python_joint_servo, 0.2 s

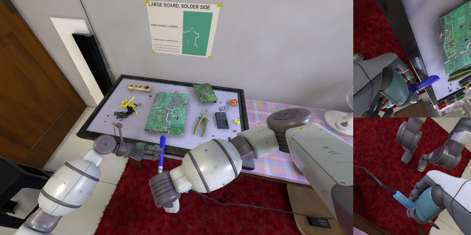R joints 93 22 -117 124 44 -81 -58, 379 4 580, 63 -11 -77, -76 9 -64, 13, tips 20 42 152, 30 75 154, 7 75 155. L joints 29 35 -17 110 81 -73 107, 529 83 664, -2 -100 0, -4 0 100, 22, tips 22 -35 153, 30 -81 155, 6 -75 155. Torso joints 372. Base. Head 0 52. Camera 230 0 1315, 62 0 -78, 0 -100 0
right.servo_j([1.624, 0.389, -2.034, 2.168, 0.772, -1.406, -1.016])
right.gripper.move(0.013)
right.move_thumb(0.020, 0.042, 0.152)
right.move_index(0.030, 0.075, 0.154)
right.move_middle(0.007, 0.075, 0.155)
left.servo_j([0.505, 0.608, -0.299, 1.924, 1.412, -1.272, 1.869])
left.gripper.move(0.022)
left.move_thumb(0.022, -0.035, 0.153)
left.move_index(0.030, -0.081, 0.155)
left.move_middle(0.006, -0.075, 0.155)
torso.move(0.372)
base.move(0.000, 0.000, 0.000)
head.move(-0.001, 0.902)

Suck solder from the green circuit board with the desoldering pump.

right.servo_j([1.699, 0.445, -2.001, 2.252, 0.867, -1.467, -1.034])
right.gripper.move(0.000)
right.move_thumb(0.025, 0.071, 0.141)
right.move_index(0.029, 0.056, 0.147)
right.move_middle(0.007, 0.065, 0.150)
left.servo_j([0.488, 0.617, -0.255, 1.968, 1.391, -1.208, 1.788])
left.gripper.move(0.007)
left.move_thumb(0.023, -0.039, 0.153)
left.move_index(0.030, -0.079, 0.154)
left.move_middle(0.006, -0.074, 0.154)
